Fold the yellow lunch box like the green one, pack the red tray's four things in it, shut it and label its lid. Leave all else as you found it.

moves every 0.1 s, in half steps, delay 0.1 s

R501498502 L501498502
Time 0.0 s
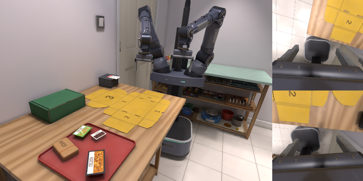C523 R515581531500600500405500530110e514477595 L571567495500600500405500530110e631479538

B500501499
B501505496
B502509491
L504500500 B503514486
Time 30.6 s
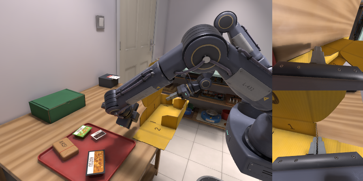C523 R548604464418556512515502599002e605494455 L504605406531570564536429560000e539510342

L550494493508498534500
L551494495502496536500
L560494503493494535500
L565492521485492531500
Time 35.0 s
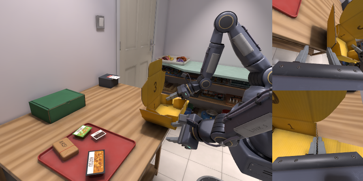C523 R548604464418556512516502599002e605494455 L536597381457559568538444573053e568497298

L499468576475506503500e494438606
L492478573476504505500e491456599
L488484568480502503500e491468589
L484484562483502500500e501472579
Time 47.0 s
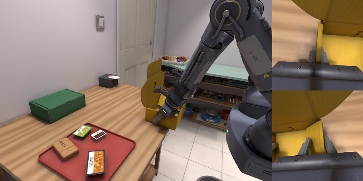C523 R548604456452585521548506588040e609487425 L525612412458588523547500588009e561490367

R502534503
R502514503500500497500
hold
hold
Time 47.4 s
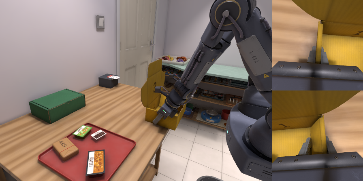C523 R548609456456587524548500588039e605490423 L525612413458588523548500588009e561490367

R501500502500500500487
hold
hold
hold
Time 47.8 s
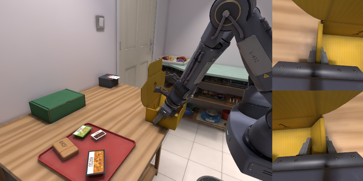C523 R548609457457587524548500588030e605490424 L525612413458588523548500588009e561490367

hold
hold
R499500496501500502490
R503500498501500502490
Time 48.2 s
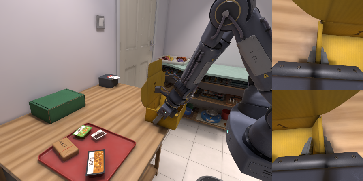C523 R548609457457587524548500588029e605490424 L525612413458588523548500588009e561490366

R506500501500500500490
R506500505502498499490
R509500508503498500490
R509502508504500499490
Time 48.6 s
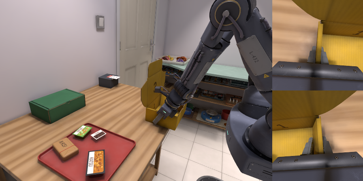C523 R549609458456587523548501588023e606489426 L525612413458588524549500587009e561490366

R506502508503500498490
R504502505503500498490
R504502505503500498491
R504504502503500498492
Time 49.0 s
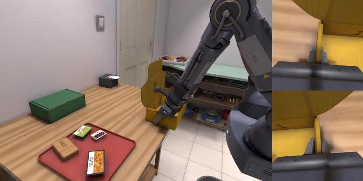C523 R549609459455586523548502588016e606489427 L525612413459588524549500587009e561490367

R504506502503500498492
R503516500503500498493
R502526499
R500532497
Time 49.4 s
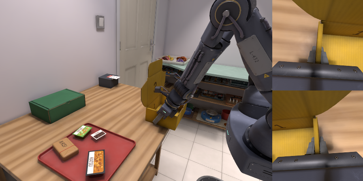C523 R550610459456586524549500587009e604490425 L525612413459588524549500587009e561490367

R500528497
R500528497
hold
hold
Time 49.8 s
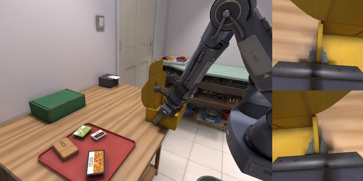C523 R550611459458587524549499587009e604490426 L525612413459588523549500587009e561490367

hold
hold
hold
hold
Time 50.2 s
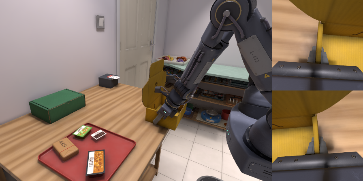C523 R550611459458588524549499587009e604490426 L525612413459588524549499587009e561490367

R498520497
R496508498 L497502502
R496496498 L497494502
R496494498
L500494503
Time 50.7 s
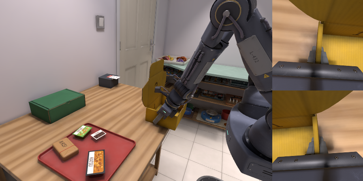C523 R550611459458588524549499587009e605490426 L525611413457587524548500587009e561490365

R500496497501498504500
hold
hold
B501501500
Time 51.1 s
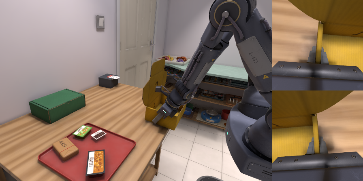C523 R549611459457587524549500587009e605490425 L525611413456586524548500587009e561490365

B507505500
R500500497 B519514499
B532524499
B540530499
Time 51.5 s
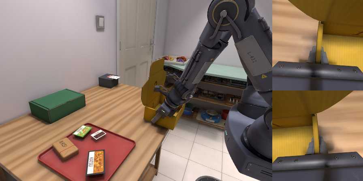C523 R544611459456587524549500587009e596490424 L519610412455586524549500587009e552490364

B540530500
B536527500
B526519500
L504498502 B513509500
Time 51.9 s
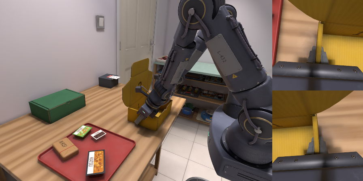C523 R524611456458587524549500587009e578490422 L499611409457587524549500587009e534489362

hold
hold
hold
hold
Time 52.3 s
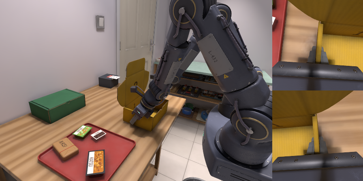C523 R522611456457587524549500587009e577490422 L497611409456587524549500587009e533490361

R469502525 L470500530
R438502554 L440502557
R424502569 L426502572e498528558
R428502564502498503516 L430500570502500503517
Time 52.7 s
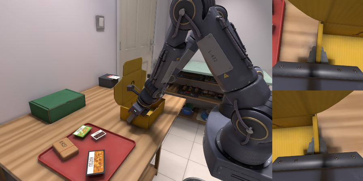C523 R514611462458587524548500588009e573493432 L490611416458588523548500588009e534492370

R451500541 L449498548504502505500
R479498515
R497500502501502504500
hold
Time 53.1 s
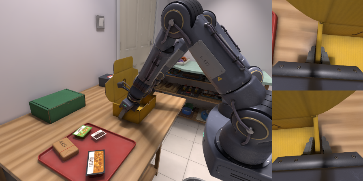C523 R506611469457587524548500588025e572495437 L482611423458588523548500588026e530496370

L495500504
hold
hold
R503496500 L498496501
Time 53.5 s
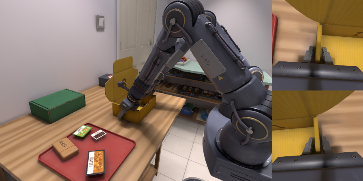C523 R506611469456587524548500588025e572495437 L482611423457587524549500587026e530496370

R508468497 L502468499
R512436493 L508434497
R516414491 L514414492
R517420492498500501500 L514420489502500499500
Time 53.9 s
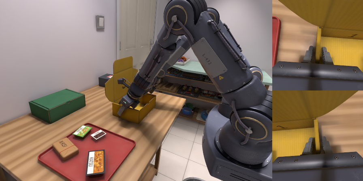C523 R507602469456587524548500588025e580488436 L483602423457587525549499587026e532490361

R517448500482500509500 L511446484517500490500
R521472505464500519500 L507470480535500479500
R523484511459500523500 L506484478541500477500
R520482507464500522500 L505486479537500480500e472518409
